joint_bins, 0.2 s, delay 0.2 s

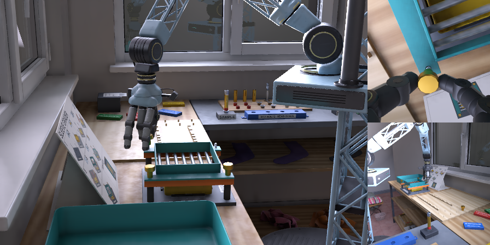R joints -11 50 45 106 -48 46 -14, 530 448 137, 0 -1 -100, -9 100 -1, 24, tips 0 -25 175, 30 95 176, 0 22 178, -30 95 176. Torso joints 514. Base. Camera -197 1828 627, 38 -88 -28, -92 -40 0

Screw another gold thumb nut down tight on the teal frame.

127 129 127 128 127 127 129 15 128 128 128 128 128 128 128 128 128 128 128 128 128 128 128 128
